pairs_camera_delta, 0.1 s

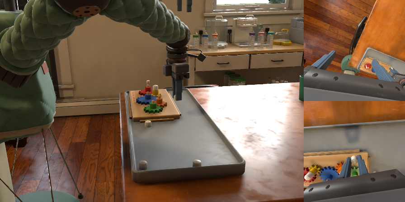R 88 -18 1084, 3 95 31, 27 29 -92, 20. L 148 -424 1427, 2 95 32, 26 30 -92, 110. Camera 420, -3 -95 -32

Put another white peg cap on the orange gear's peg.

R: position x=-36 y=-20 z=+19 rotation rx=+0.1 ry=-0.1 rz=+0.2 grip=-19 | L: position x=+0 y=+0 z=+0 rotation rx=+0.1 ry=+0.0 rz=+0.0
